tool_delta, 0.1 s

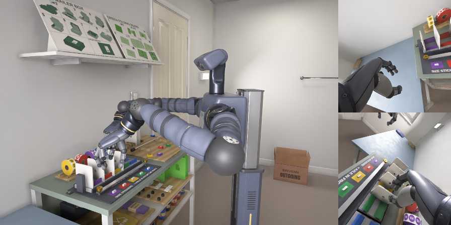R -275 356 1103, -2 100 -4, -39 -4 -92, 18, tips 15 30 124, 24 63 125, 6 63 125, -10 41 63, -22 40 58. L -195 299 735, 0 100 0, 100 0 2, 38, tips 15 -20 124, 24 -73 125, 6 -73 125, -10 -40 66, -22 -39 59. Base. Camera 492, 0 16 99, 100 0 0

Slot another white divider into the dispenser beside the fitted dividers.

R495487494500500500496t500502500i500499499m500498499r500500503l501500501 L500500500500500500501t500501500i500500500m500500500r500500500l501500499 B500500500
